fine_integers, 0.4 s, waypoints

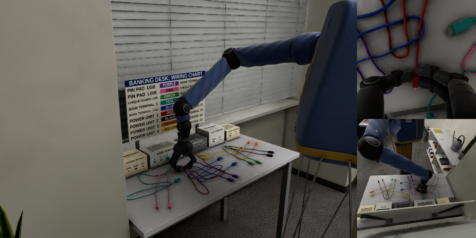R 742 -172 2, 8 -6 -100, 67 75 1, 5, tips 0 -16 158, 15 9 158, -15 13 160. Camera 118 1081 721, 44 -85 -29, -89 -45 -2
74207,-17221,232,10868,28468,-443,475,0,-1594,15760,1517,921,15841,-1517,1341,15957

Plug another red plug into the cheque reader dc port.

74555,-16866,4618,10717,28513,-445,0,0,-595,15265,1517,115,15556,-1517,440,15560
